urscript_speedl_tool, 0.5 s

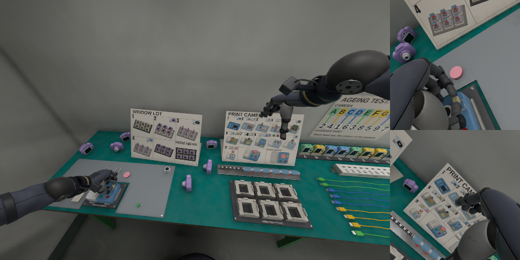R 262 270 347, 0 100 0, -11 0 99, 96, tips 15 -12 123, 21 106 124, 4 106 125, -13 107 122, -28 104 102. L -383 597 293, 12 99 0, -7 1 -100, 3, tips 18 -33 107, 18 -58 108, 6 -45 63, -10 -42 56, -22 -42 51. Base. Camera 657, 0 65 76, 100 0 0

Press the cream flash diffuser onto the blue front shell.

speedl(in_tool([0.000, 0.000, 0.000, 0.00, 0.00, 0.00]), a=5) # right
rq_move(0) # right
set_thumb([0.000, 0.000, 0.000]) # right
set_index([0.000, 0.000, 0.000]) # right
set_middle([0.000, 0.000, 0.000]) # right
set_ring([0.000, 0.000, 0.000]) # right
set_little([0.000, 0.000, 0.000]) # right
speedl(in_tool([-0.005, 0.003, 0.014, 0.00, 0.00, 0.03]), a=5) # left
rq_move(255) # left
set_thumb([0.000, 0.000, 0.000]) # left
set_index([0.000, 0.000, 0.000]) # left
set_middle([0.000, 0.000, 0.000]) # left
set_ring([0.000, 0.000, 0.000]) # left
set_little([0.000, 0.000, 0.000]) # left
set_base([0.000, 0.000, 0.000])
